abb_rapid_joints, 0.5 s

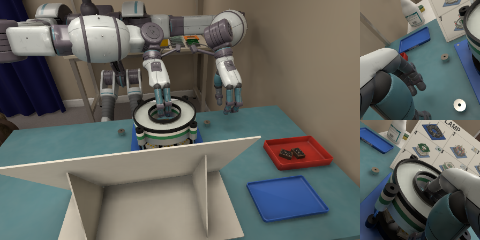R joints 134 -3 -93 107 -126 97 -75, 590 309 90, 15 1 -99, 99 7 15, 47, tips 21 23 153, 34 91 154, 9 92 154. L joints 129 99 -88 127 66 -70 50, 574 535 81, 0 0 -100, -95 -32 0, 41, tips 22 -27 153, 33 -89 155, 9 -89 154. Torso joints 312. Base. Camera 1206 333 482, -81 5 -59, 7 100 -2
T_ROB_R: MoveAbsJ [133.6,-3.3,-92.7,107.4,-126.0,97.1,-74.7], vmax, fine, tool0;
T_ROB_R: g_MoveTo 47.4;
T_ROB_R: Set_thumb [21.3,23.4,153.1];
T_ROB_R: Set_index [33.7,91.0,154.4];
T_ROB_R: Set_middle [9.5,91.5,153.9];
T_ROB_L: MoveAbsJ [129.2,99.3,-88.1,126.8,65.6,-70.2,49.9], vmax, fine, tool0;
T_ROB_L: g_MoveTo 41.0;
T_ROB_L: Set_thumb [21.5,-27.3,153.1];
T_ROB_L: Set_index [33.3,-88.7,155.0];
T_ROB_L: Set_middle [9.2,-88.7,154.3];
Set_torso [312.4];
Set_base [0.0,0.0,0.0];

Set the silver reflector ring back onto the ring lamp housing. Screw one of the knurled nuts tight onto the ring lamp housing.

T_ROB_R: MoveAbsJ [132.0,-3.6,-95.5,108.0,-128.8,96.3,-72.7], vmax, fine, tool0;
T_ROB_R: g_MoveTo 32.7;
T_ROB_R: Set_thumb [24.8,58.4,144.1];
T_ROB_R: Set_index [32.3,74.0,150.4];
T_ROB_R: Set_middle [9.1,74.0,147.4];
T_ROB_L: MoveAbsJ [129.2,99.3,-88.1,126.9,65.6,-70.2,50.0], vmax, fine, tool0;
T_ROB_L: Set_thumb [21.6,-27.8,153.0];
T_ROB_L: Set_index [33.3,-89.2,154.4];
T_ROB_L: Set_middle [9.1,-88.3,154.5];
Set_base [0.1,0.0,0.0];
